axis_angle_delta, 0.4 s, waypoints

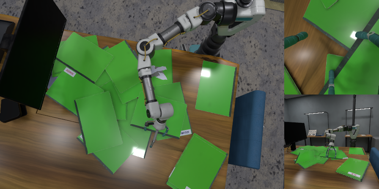R 715 -489 36, 44 -18 -88, -84 25 -47, 126, tips 0 -69 200, 60 34 199, -61 35 199. Base. Camera 785 -571 1418, -25 1 -97, 1 100 1

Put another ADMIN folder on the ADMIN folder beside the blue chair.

position: -0.1 0.0 0.0; rotation: 0.23 0.17 -0.96 0.8; gripper: 12.6; thumb: 0.0 0.0 0.0; index: 0.0 0.1 0.0; middle: 0.0 0.0 0.0
base: -1.2 0.1 0.0
